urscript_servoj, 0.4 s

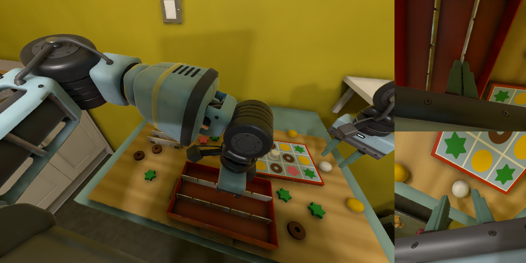R joints 132 49 -97 91 -84 90 -94, 566 -305 65, 0 0 -100, 71 71 0, 37. L joints 137 12 -100 110 101 -83 6, 400 0 51, 1 6 -100, 100 1 1, 1. Torso joints 324. Base. Head 15 44. Camera 220 22 409, 70 19 -69, 27 -96 0
servoj([2.2972, 0.8588, -1.6925, 1.5806, -1.4657, 1.5686, -1.6427]) # right
rq_move(170) # right
servoj([2.3842, 0.2059, -1.7416, 1.9182, 1.7592, -1.4437, 0.1097]) # left
rq_move(253) # left
set_torso([0.324])
set_base([0.000, 0.000, 0.0000])
set_head([0.2700, 0.7622])

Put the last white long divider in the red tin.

servoj([2.3654, 0.2035, -1.7563, 1.9208, 1.7352, -1.4304, 0.1158]) # left
rq_move(254) # left
set_base([0.000, 0.000, -0.0001])
